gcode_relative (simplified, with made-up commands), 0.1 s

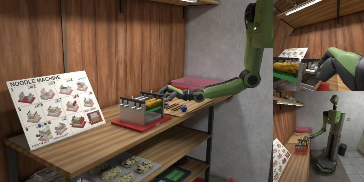R 564 -151 107, 81 31 -49, 58 -40 71, 8, tips 15 30 124, 15 62 126, 7 45 63, -10 43 56. Base. Camera 606 1276 469, 6 -97 -22, -100 -6 0

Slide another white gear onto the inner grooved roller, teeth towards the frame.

G91 G1 X0.0 Y0.0 Z0.0 A0.0 B0.0 C0.0 S9.1
M100 (thumb) 0.0 -2.3 0.0
M100 (index) 0.1 2.1 -1.0
